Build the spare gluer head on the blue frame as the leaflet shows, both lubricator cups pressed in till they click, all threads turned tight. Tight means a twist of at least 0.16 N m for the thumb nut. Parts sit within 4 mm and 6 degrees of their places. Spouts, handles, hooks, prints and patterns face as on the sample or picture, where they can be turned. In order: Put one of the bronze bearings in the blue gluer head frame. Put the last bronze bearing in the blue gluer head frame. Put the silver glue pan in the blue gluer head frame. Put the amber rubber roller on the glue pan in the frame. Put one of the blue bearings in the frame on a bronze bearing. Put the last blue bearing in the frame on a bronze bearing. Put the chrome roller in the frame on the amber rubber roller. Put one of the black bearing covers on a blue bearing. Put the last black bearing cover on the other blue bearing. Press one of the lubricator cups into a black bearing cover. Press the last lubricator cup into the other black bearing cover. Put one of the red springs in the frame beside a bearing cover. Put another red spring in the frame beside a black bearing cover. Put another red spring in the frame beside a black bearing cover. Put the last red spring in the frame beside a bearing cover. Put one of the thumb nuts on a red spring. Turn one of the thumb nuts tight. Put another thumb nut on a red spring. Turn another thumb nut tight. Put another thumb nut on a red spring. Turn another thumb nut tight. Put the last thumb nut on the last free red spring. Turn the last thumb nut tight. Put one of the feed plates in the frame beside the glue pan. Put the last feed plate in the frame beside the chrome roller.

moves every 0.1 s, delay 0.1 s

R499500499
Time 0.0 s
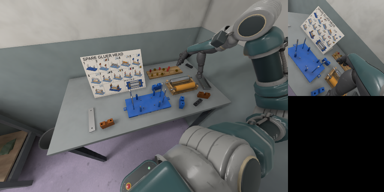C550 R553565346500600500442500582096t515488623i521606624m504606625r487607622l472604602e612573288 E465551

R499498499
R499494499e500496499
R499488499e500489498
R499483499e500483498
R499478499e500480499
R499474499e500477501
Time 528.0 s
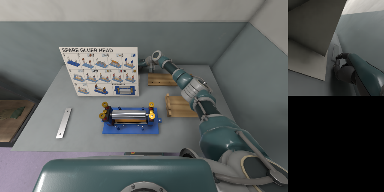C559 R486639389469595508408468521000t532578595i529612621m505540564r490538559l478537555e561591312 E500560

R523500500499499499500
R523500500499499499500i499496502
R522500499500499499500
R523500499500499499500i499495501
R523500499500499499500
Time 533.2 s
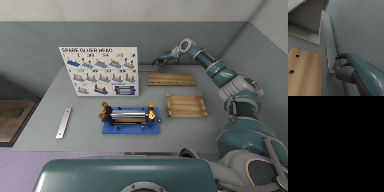C559 R533625389491599505412490546000t532578595i529610621m505540564r490538559l478537555e592577303 E500560

hold
Rt500493508i498500501
Rt497472523i493499502m501501503r500500501
Rt490439531i489497502m501502507r500501503l501501501
Rt487428521i490495502m501501507r500500503l501500502
Rt486440504i493496501m500501506r500502505l501501504
Rt491466495m500502504
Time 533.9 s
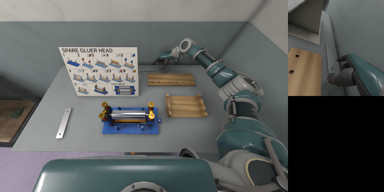C559 R533625389491599505412490546049t522511628i517607624m506542571r490538562l479538556e592577303 E500560

Rr500501503
hold
R498499499500501500500t499505501i500498501r500500501l500501501
R496500499498504500500t500512502i500492502
R494501500497507501500t500514500i500489501
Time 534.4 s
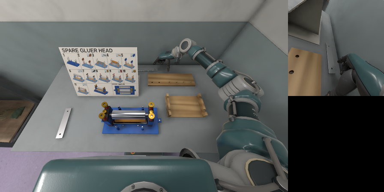C559 R533625389491599505412490546070t515490623i515605624m506544574r490540565l479539559e592577303 E500560

R491501500496512501500t500512495i500488500
R488502500494516501500t500510490i500489493
R487501501494518502500t501511484i500488486
R487502501494518503500t500505491i501489484
R487502500494518503500t500505492i500497492
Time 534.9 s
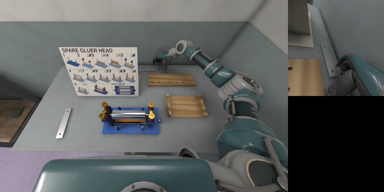C559 R528626389489599499425493566037t516511614i515583618m506544574r490540566l478539560e592577304 E500560

R488503500494518503500t500502497i500499497e497497503
R487503500495518504500t500506498i500496500m500500499r500500499l501500499e497497504
R488503501495518504500t500501499i500498498m499500500r500501500l501500500
R488502500495518504500t500505500i501495499m500500499l500500499
R488502500496518505500t501513497i502487495m500500497r500501498l500500497
